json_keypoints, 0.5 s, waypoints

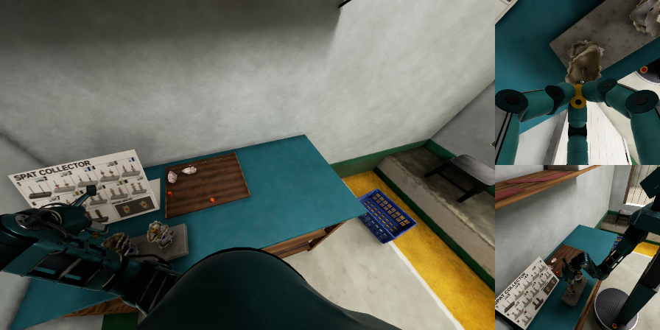R 301 419 249, 11 6 -99, -80 -58 -12, 7, tips 0 -12 151, 12 7 152, -9 5 151. Base. Camera 107 -7 746, 64 -6 -77, -10 -100 0
{"arm": {"points": [287.7, 412.3, 368.5, 311.5, 427.4, 251.1, 289.6, 411.5, 247.7], "thumb": [0.0, -11.6, 151.4], "index": [11.5, 6.7, 152.0], "middle": [-9.5, 5.5, 151.5]}, "base": [0.0, 0.0, 0.000]}

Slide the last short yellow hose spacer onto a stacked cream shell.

{"arm": {"points": [286.6, 411.5, 355.1, 307.4, 424.5, 237.2, 291.3, 412.9, 234.8], "thumb": [1.0, 0.8, 145.0], "index": [-9.4, -5.3, 138.0], "middle": [9.5, -0.5, 139.5]}, "base": [-0.1, 0.0, 0.000]}
